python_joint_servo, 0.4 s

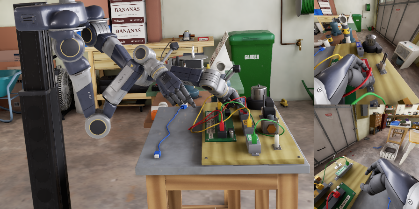R joints -23 19 12 120 -39 -97 79, 497 -229 174, 58 15 -80, 25 -97 0, 17, tips 15 24 125, 15 70 126, 6 43 74, -10 40 66, -22 39 60. L joints -34 62 21 24 -72 -79 139, 700 60 70, 62 6 -78, 4 -100 -4, 6, tips 16 -33 124, 16 -62 125, 6 -46 62, -10 -44 55, -22 -42 50. Torso joints 604. Base. Camera 548 -1758 556, -11 96 -24, 99 10 -5
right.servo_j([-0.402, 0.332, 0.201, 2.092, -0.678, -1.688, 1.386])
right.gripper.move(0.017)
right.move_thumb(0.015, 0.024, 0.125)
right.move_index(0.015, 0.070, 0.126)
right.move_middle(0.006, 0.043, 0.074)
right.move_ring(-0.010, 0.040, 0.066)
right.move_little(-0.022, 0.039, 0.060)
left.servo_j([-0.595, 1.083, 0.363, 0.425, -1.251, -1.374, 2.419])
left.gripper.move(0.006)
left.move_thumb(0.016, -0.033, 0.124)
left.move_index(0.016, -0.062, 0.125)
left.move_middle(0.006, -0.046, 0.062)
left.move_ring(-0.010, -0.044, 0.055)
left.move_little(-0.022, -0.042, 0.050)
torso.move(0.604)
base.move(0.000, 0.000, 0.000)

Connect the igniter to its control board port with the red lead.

right.servo_j([-0.401, 0.331, 0.202, 2.092, -0.678, -1.687, 1.387])
right.move_index(0.015, 0.069, 0.126)
right.move_ring(-0.010, 0.040, 0.065)
right.move_little(-0.021, 0.039, 0.060)
left.servo_j([-0.592, 1.088, 0.361, 0.411, -1.253, -1.370, 2.427])
left.gripper.move(0.013)
left.move_thumb(0.016, -0.024, 0.124)
left.move_index(0.015, -0.069, 0.126)
left.move_middle(0.006, -0.044, 0.073)
left.move_ring(-0.010, -0.040, 0.063)
left.move_little(-0.022, -0.040, 0.056)
